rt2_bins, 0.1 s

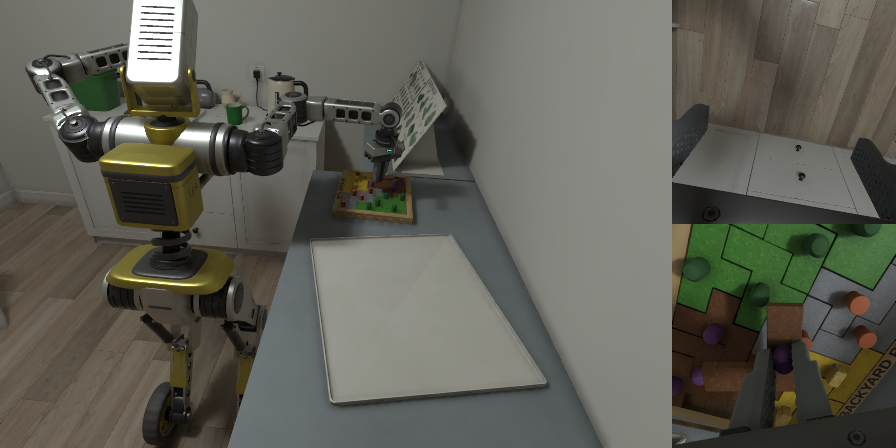R 339 -517 86, 8 7 -99, -57 82 1, 14. L 469 254 195, 0 0 -100, 0 100 0, 110. Base. Camera -833 -462 644, 84 5 -54, 9 -99 4

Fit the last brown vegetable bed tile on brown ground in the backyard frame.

0 147 127 128 128 128 110 255 128 128 128 128 128 128 0 128 128 128
